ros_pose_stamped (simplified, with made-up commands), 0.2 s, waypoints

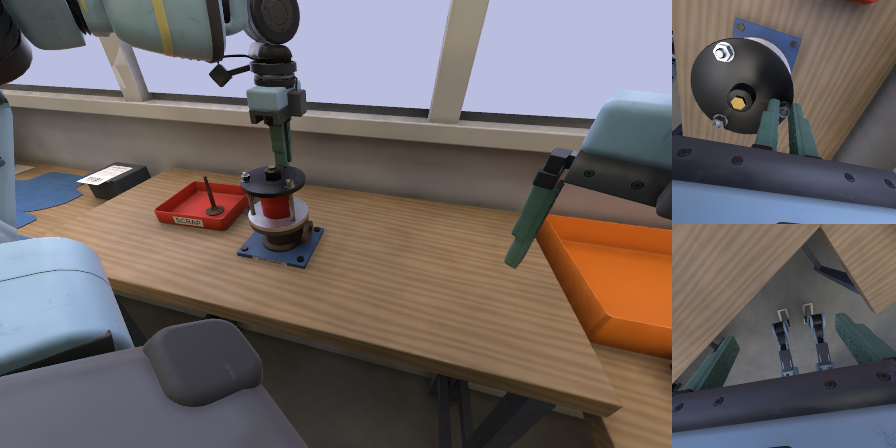R 432 17 207, 0 0 -100, 0 -100 0, 110. L 465 469 167, 0 1 -100, 84 55 0, 12. Camera 203 63 357, 57 58 -58, 71 -70 0
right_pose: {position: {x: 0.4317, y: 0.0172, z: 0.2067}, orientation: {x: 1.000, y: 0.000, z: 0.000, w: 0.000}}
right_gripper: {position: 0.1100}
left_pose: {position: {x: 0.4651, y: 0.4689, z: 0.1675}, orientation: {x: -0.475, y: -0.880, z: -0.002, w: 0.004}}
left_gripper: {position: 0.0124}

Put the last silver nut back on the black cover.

right_pose: {position: {x: 0.4318, y: 0.0172, z: 0.2068}, orientation: {x: 1.000, y: 0.000, z: 0.000, w: 0.000}}
left_pose: {position: {x: 0.4651, y: 0.4689, z: 0.1666}, orientation: {x: -0.686, y: -0.727, z: -0.003, w: 0.003}}
left_gripper: {position: 0.0004}
